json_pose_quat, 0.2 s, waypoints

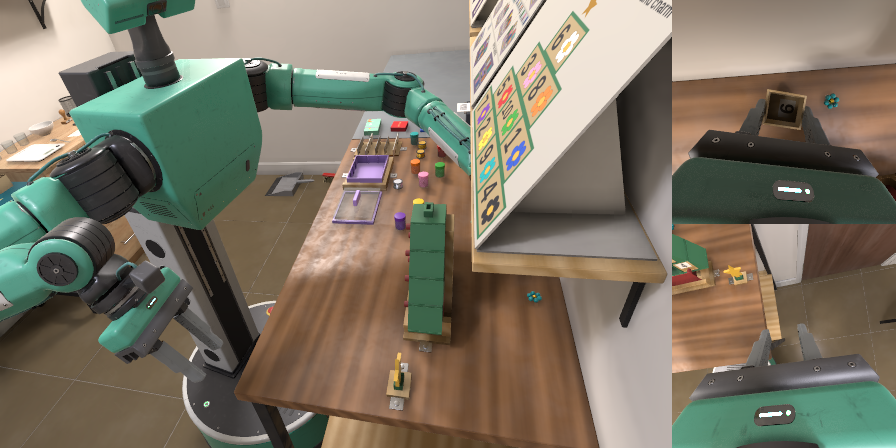R 413 -421 247, 50 9 -86, 18 -98 0, 40. L 794 139 49, 43 -4 -90, -7 -100 0, 53. Base. Camera 781 -629 697, -41 69 -59, 90 41 -14
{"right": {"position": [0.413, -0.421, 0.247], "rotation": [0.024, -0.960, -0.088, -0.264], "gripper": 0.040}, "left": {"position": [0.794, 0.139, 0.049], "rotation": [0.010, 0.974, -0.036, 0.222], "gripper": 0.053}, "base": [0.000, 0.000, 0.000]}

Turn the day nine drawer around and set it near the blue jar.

{"left": {"position": [0.793, 0.153, 0.049], "rotation": [-0.025, 0.969, 0.111, 0.221], "gripper": 0.043}}
